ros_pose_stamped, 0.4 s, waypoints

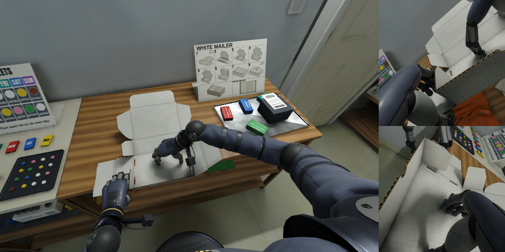R 455 -14 16, 1 1 -100, 23 97 1, 78, tips 16 -2 124, 21 91 125, 5 90 125, -13 93 122, -28 94 107. L 377 152 31, 41 -1 -91, -91 1 -41, 51, tips 15 -15 124, 21 -84 125, 4 -78 125, -12 -78 121, -27 -80 110. Base. Head -14 50. Camera 121 -18 636, 62 -16 -76, -24 -97 0
right_pose: {position: {x: 0.4548, y: -0.0136, z: 0.0162}, orientation: {x: 0.116, y: 0.993, z: 0.006, w: 0.004}}
right_gripper: {position: 0.0776}
right_thumb: {thumb_x: 0.0157, thumb_y: -0.0019, thumb_z: 0.1238}
right_index: {index_x: 0.0211, index_y: 0.0914, index_z: 0.1255}
right_middle: {middle_x: 0.0045, middle_y: 0.0900, middle_z: 0.1246}
right_ring: {ring_x: -0.0127, ring_y: 0.0929, ring_z: 0.1218}
right_little: {little_x: -0.0278, little_y: 0.0941, little_z: 0.1072}
left_pose: {position: {x: 0.3771, y: 0.1516, z: 0.0307}, orientation: {x: -0.686, y: 0.697, z: -0.152, w: 0.145}}
left_gripper: {position: 0.0505}
left_thumb: {thumb_x: 0.0147, thumb_y: -0.0154, thumb_z: 0.1245}
left_index: {index_x: 0.0210, index_y: -0.0836, index_z: 0.1253}
left_middle: {middle_x: 0.0041, middle_y: -0.0782, middle_z: 0.1251}
left_ring: {ring_x: -0.0123, ring_y: -0.0783, ring_z: 0.1213}
left_little: {little_x: -0.0273, little_y: -0.0802, little_z: 0.1096}
base: {forward: 0.0000, left: 0.0000, turn_left: 0.000}
head: {pan: -0.246, tilt: 0.873}

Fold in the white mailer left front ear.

right_pose: {position: {x: 0.4538, y: -0.0167, z: 0.0014}, orientation: {x: 0.117, y: 0.993, z: 0.009, w: 0.001}}
right_gripper: {position: 0.0750}
right_thumb: {thumb_x: 0.0146, thumb_y: 0.0022, thumb_z: 0.1246}
right_index: {index_x: 0.0211, index_y: 0.0921, index_z: 0.1255}
right_middle: {middle_x: 0.0044, middle_y: 0.0924, middle_z: 0.1251}
right_ring: {ring_x: -0.0127, ring_y: 0.0931, ring_z: 0.1218}
left_pose: {position: {x: 0.3708, y: 0.1127, z: 0.0386}, orientation: {x: -0.689, y: 0.707, z: -0.113, w: 0.111}}
left_gripper: {position: 0.0276}
left_thumb: {thumb_x: 0.0147, thumb_y: -0.0289, thumb_z: 0.1245}
left_index: {index_x: 0.0210, index_y: -0.0718, index_z: 0.1253}
left_middle: {middle_x: 0.0041, middle_y: -0.0650, middle_z: 0.1251}
left_ring: {ring_x: -0.0124, ring_y: -0.0645, ring_z: 0.1216}
left_little: {little_x: -0.0275, little_y: -0.0675, little_z: 0.1091}
